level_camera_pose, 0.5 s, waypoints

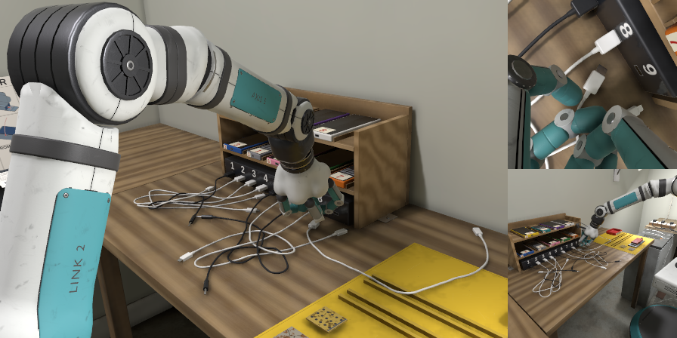R 81 422 876, 17 89 42, 69 20 -70, 22, tips 0 -28 133, -21 7 91, 10 12 129, 14 1 115, 10 -8 116. Base. Camera 459, -2 34 94, 100 7 0
R520605469517589542569520430022t500500500i500500500m500500500r500500500l500500500 B500500500

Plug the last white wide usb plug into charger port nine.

R521608470517589542569520430017i501500503m495494496r499495495l503505495
